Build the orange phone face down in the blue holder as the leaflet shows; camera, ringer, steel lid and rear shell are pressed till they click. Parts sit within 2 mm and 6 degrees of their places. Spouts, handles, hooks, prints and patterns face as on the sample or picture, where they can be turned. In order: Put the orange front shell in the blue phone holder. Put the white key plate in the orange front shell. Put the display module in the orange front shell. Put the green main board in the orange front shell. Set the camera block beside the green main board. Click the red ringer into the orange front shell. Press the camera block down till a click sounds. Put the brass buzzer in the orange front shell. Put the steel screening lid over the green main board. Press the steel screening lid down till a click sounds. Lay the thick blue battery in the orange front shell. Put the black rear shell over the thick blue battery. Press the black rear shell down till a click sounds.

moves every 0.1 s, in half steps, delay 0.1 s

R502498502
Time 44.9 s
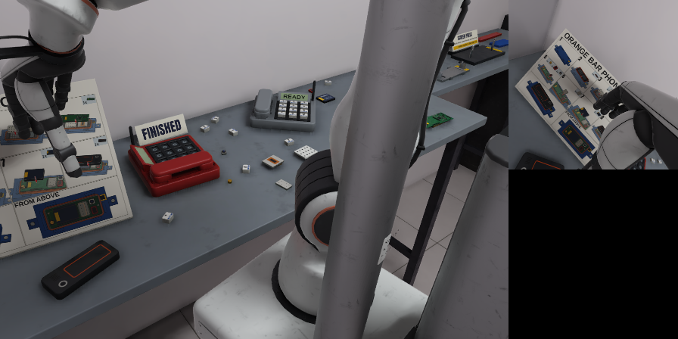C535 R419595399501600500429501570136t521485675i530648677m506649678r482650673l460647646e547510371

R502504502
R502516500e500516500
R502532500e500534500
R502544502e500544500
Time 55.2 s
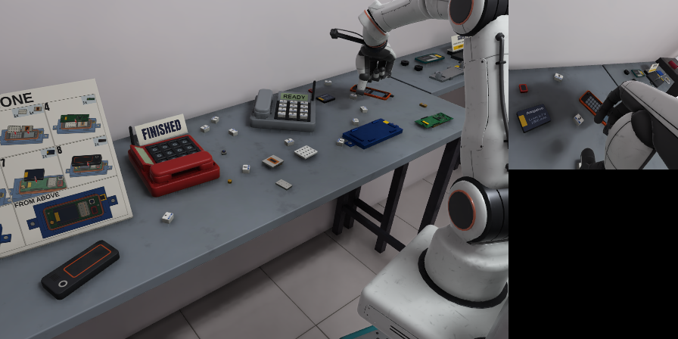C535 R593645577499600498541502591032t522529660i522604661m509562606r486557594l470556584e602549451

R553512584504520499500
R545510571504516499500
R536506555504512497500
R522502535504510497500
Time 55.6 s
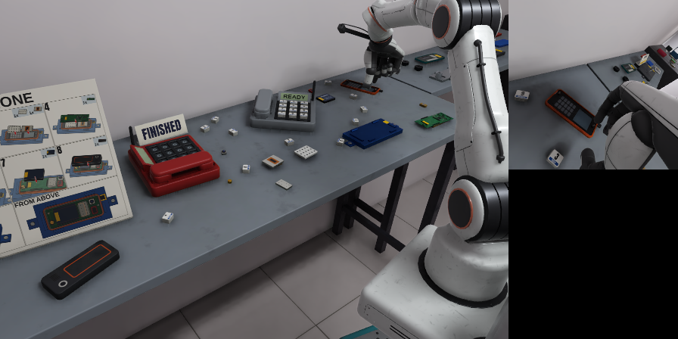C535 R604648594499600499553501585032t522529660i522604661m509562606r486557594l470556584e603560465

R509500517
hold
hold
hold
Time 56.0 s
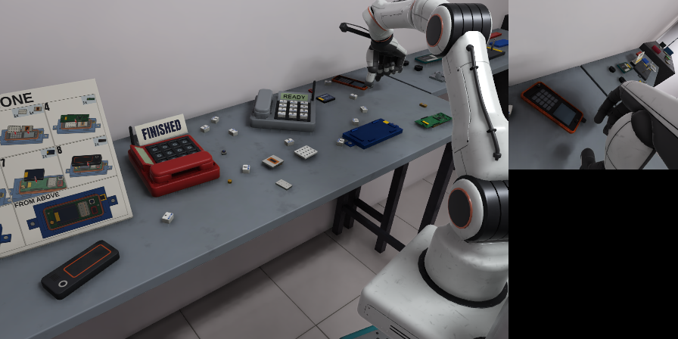C535 R606648598500600499556500583032t522529660i522604661m509562606r486557594l470556584e603563467

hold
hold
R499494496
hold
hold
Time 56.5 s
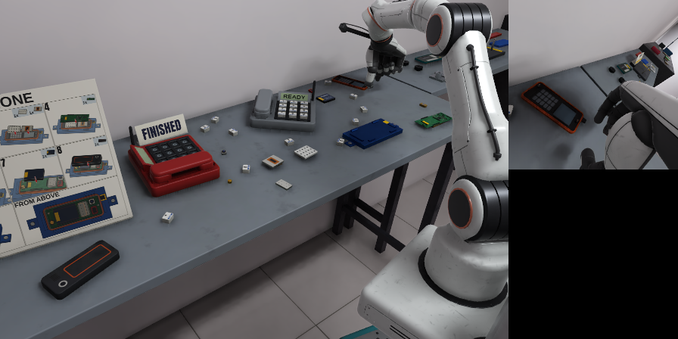C535 R606648598500600500556500583032t522529660i522604661m509562606r486557594l470556584e603562466

hold
R507486493
R514470487
R523450482
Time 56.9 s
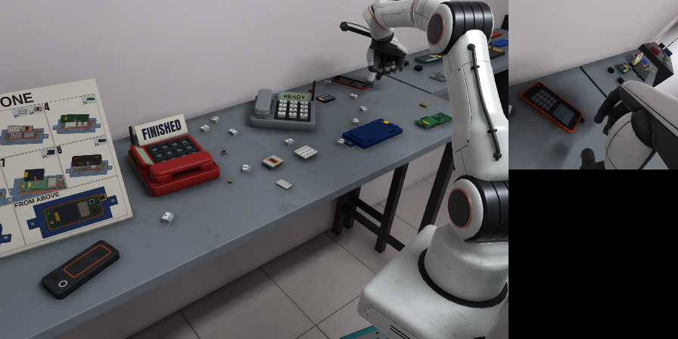C535 R606646597500600500556500583032t522529660i522604661m509562606r486557594l470556584e603562466

R527440479
R527440479
R520456484
R510476490
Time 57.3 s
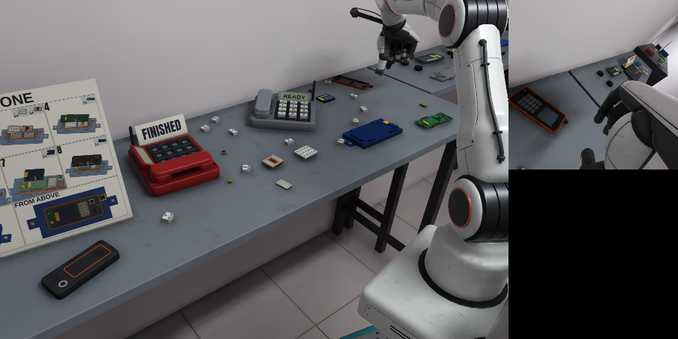C535 R612634593500600500556500583032t522529660i522604661m509562606r486557594l470556584e606556460

hold
hold
R500498498
B500499500
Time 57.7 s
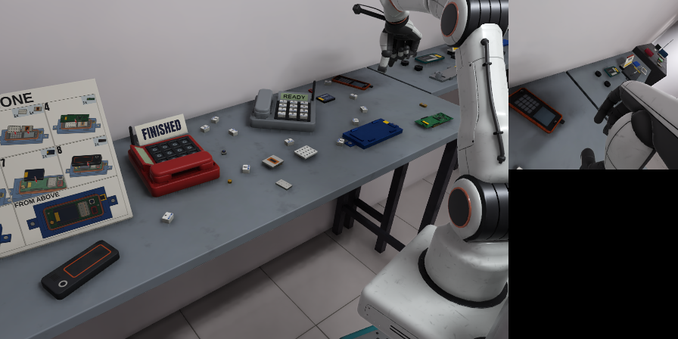C535 R613633593500600500556500583032t522529660i522604661m509562606r486557594l470556584e606555460

B500490500
B500475500
B501461500
B501456499
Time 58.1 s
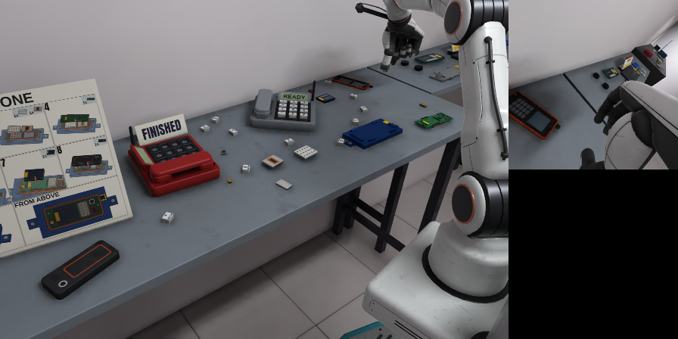C535 R619633600501600500556499583032t522529660i522604661m509562606r486557594l470556584e612555466

B500462499
B500476500
hold
hold
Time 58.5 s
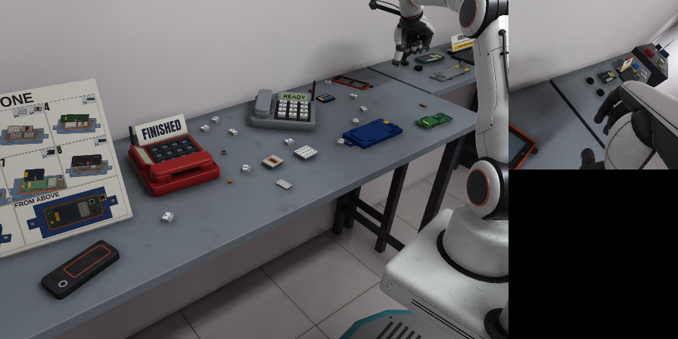C535 R628633609500600500556500583032t522529660i522604661m509562606r486557594l470556584e621555475

hold
hold
hold
hold
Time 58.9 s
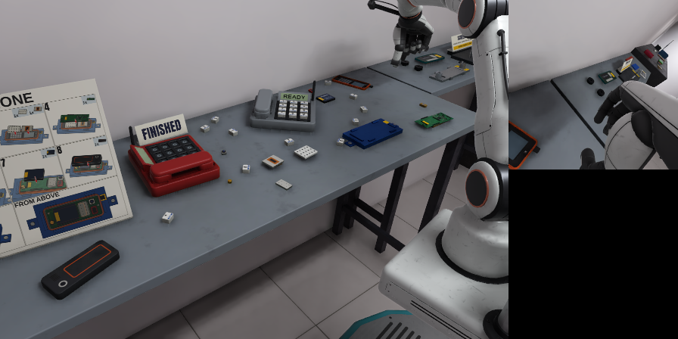C535 R627633608500600500556500583032t522529660i522604661m509562606r486557594l470556584e620555474

hold
R490500500
R478506502
R465514506500502502500
R453518508
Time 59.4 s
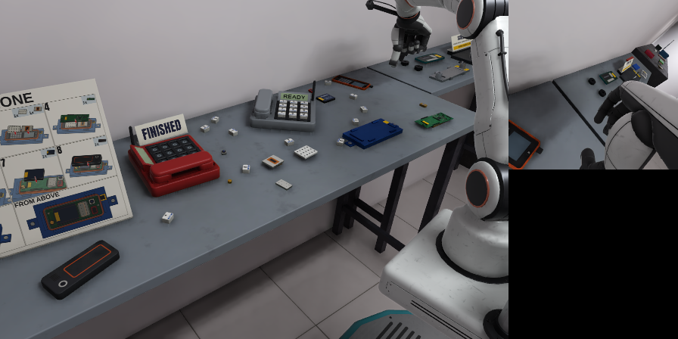C535 R625634608500600500556500583032t522529660i522604661m509562606r486557594l470556584e619556475

R435522513503502504500
R426526517505502503500
R422532517502504502500
R421530515502504502500
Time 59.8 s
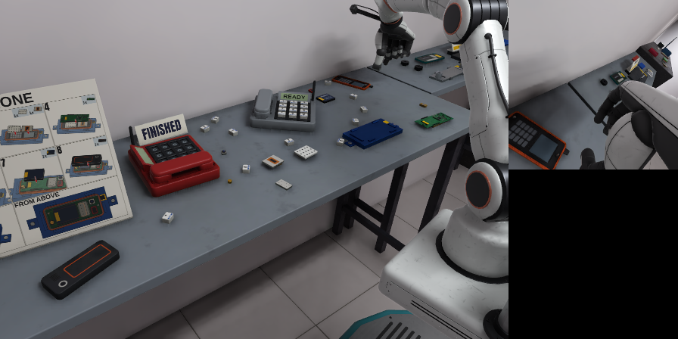C535 R610640612498600501558500582032t522529660i522604661m509562606r486557594l470556584e613562481

R425528515503502504500
R435524513503502504500
R451518510
R465512506502502502500
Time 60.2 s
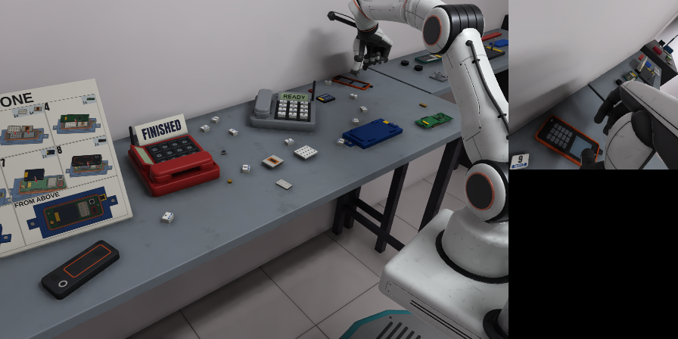C535 R594647616497600502560500580032t522529660i522604661m509562606r486557594l470556584e606570485

R482502501
R496500499
hold
hold
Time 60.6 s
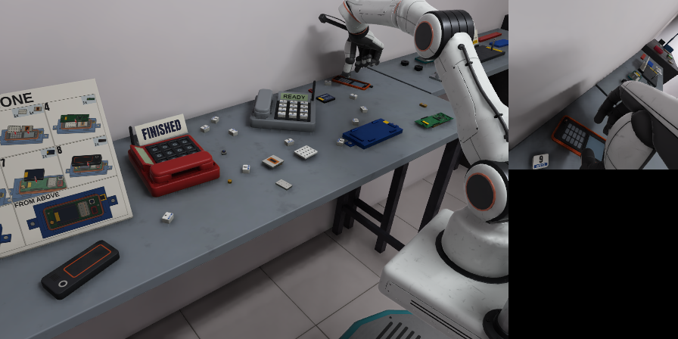C535 R591648617496600503560500580032t522529660i522604661m509562606r486557594l470556584e605571486

hold
R500500498
R500506500
R498510500
R498510500
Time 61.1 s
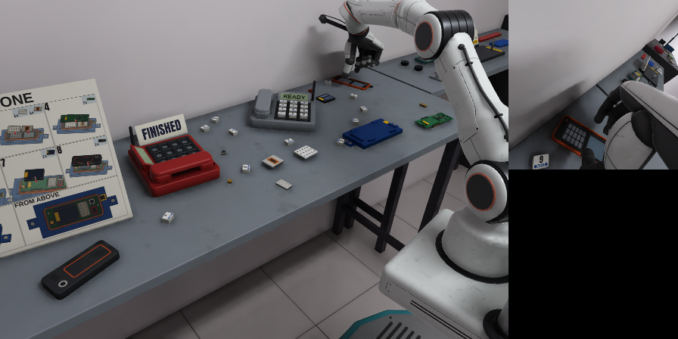C535 R591649617496600503560500580032t522529660i522604661m509562606r486557594l470556584e605571486

R500506498
R500508498
R500508500
R498508500
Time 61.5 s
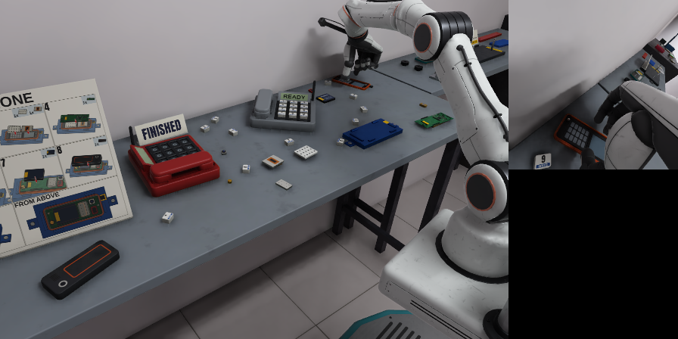C535 R590652617496600503560500580032t522529660i522604661m509562606r486557594l470556584e605572487

R500508500
R500510498
R500510498
R500508498
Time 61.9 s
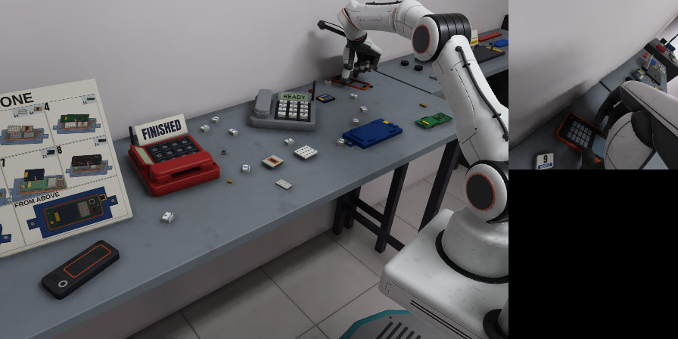C535 R590654618496600503560500580032t522529660i522604661m509562606r486557594l470556584e605573488

R500508498
R500508498
R500496498
R502496498
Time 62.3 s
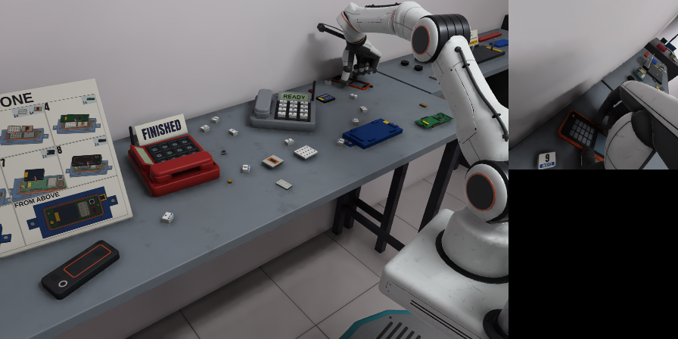C535 R590656618496600503560500580032t522529659i522604661m509562606r486557594l470556584e604573488

hold
hold
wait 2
R500498498
R500500498t501503495i501497495
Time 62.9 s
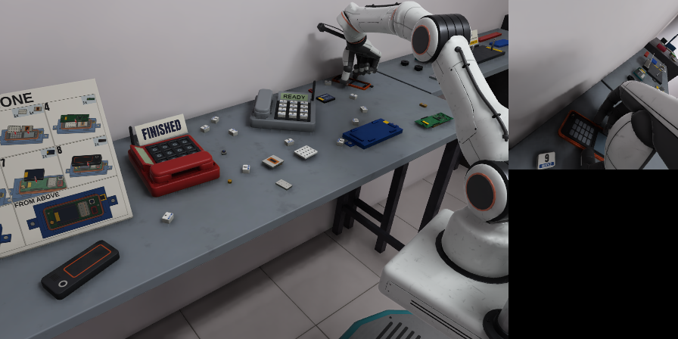C535 R590656618496600503560500580033t522529660i522604661m509562606r486557594l470556584e605573488

R500502498t501505495i501495496
R500502498t501505496i501495497
R500500498t499501502i500498500
Rt500504501i501494498m500500497r500501497l500500498
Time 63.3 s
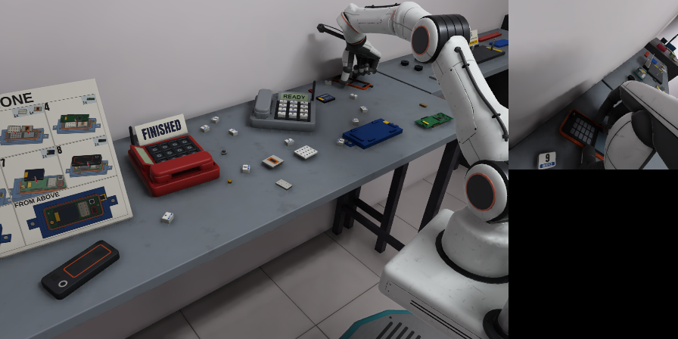C535 R590656618496600503560500580029t523531656i523602657m509562606r486557594l470556584e604573488

Rt500509499i501490497m500499495r500500496l500500496
Rt500508499i501492498r500500496l501500496
Ri501491498m500500495r500500496l501501496
Rt500509498i501491497m500500495r500500496l501501497
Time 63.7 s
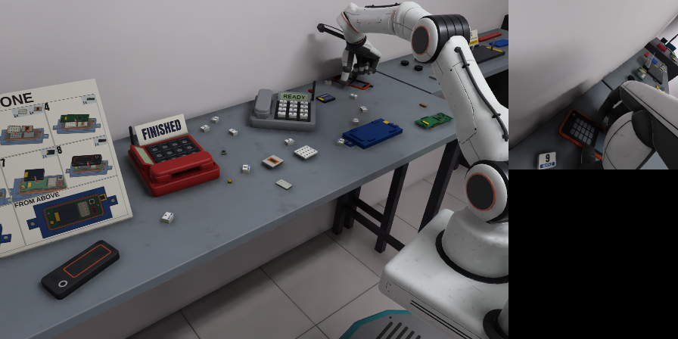C535 R590656618496600503560500580029t523531657i523602658m509561600r486557589l470556580e604574488

R501500496i502490496m500500496r500501496l501501497
R501488496t500510498i502489496m500500496r500501496l500501497
R501474492500498500500t500511498m500500496r500501496l500501497
R500460474500490500500m500500496r500501496l500501497
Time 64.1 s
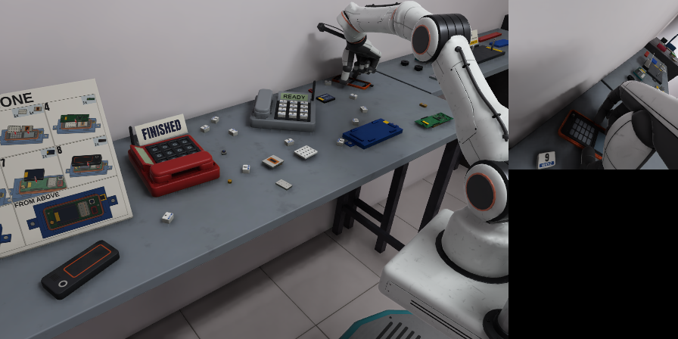C535 R590655618496600503560500580029t523531658i523601657m509562595r486558584l470558576e605573488

R499458447500480500500m500501496l500501497
R499468425500472500500r499502498
R499486413500468500500
R500496405500464500500m500502499r499502498
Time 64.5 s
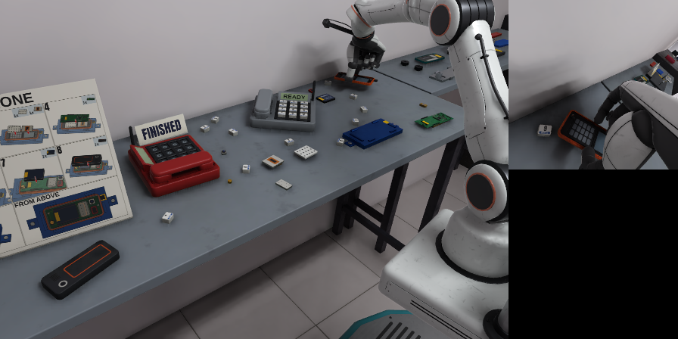C535 R590648603496600503543500590029t523531658i523601657m509563590r486560581l469559573e609555472

R500496403500464500500
R499496399498462500500
R500498403498462500500
R500498403498464502500
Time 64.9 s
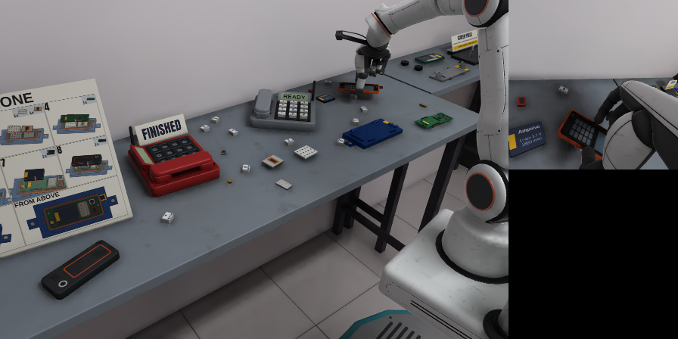C535 R589647581496600502515498599030t523531658i523601657m509564589r485560580l469559572e615542454

R500498403496464503500
R498496405496464501500
R498498405498464500500
R499498409498464500500
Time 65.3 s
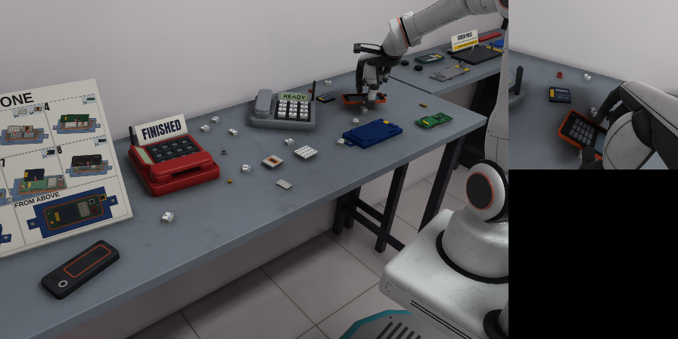C535 R589647560495600501488498599030t523531658i523601657m509564589r485560580l469559572e620536437

R499498411496464501500
R497496411496466501500
R496498405496464501500
R497498409496464501500
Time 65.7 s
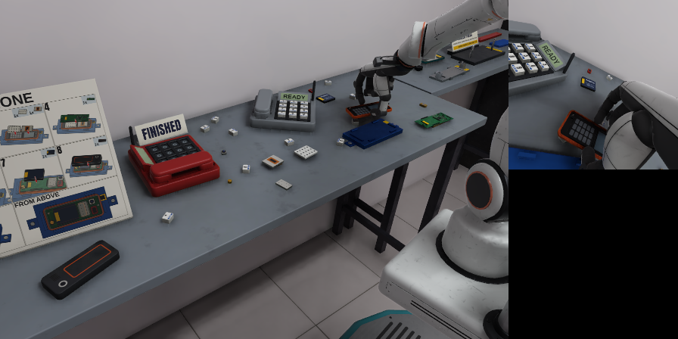C535 R589647540496600500462499593030t523531658i523601657m509564589r485560580l469559572e624534421

R497500413496464503500
R498504429496470503500
R497510448496478501500
R497508470496488501500
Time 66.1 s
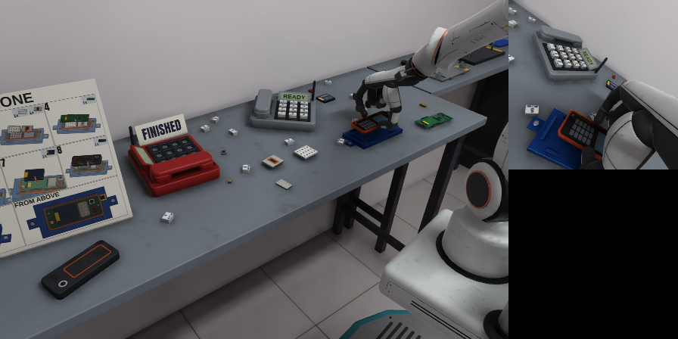C535 R588648524496600499443499582030t523531658i523601657m509564589r485560580l469559572e625534411

Rt501512496i501490497
R500500500
R500500502496498501500
hold
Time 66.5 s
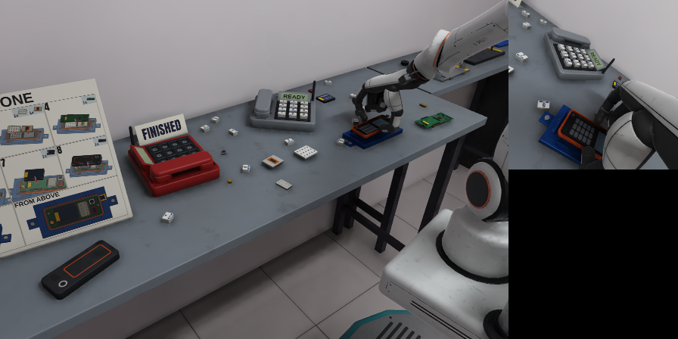C535 R588649522496600497441500581030t523531658i523601657m509564589r485560580l469559572e625534411

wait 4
R500500500
hold
R500500500
hold
hold
R502500500
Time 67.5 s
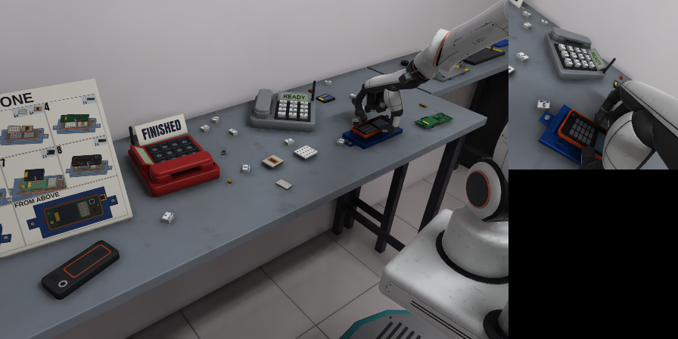C535 R588649522496600496441500581030t523531658i523601658m509564589r485560580l469559572e625534412

R504502497498500502500
R503506493497500505500
R503508495499500504500
R502508498
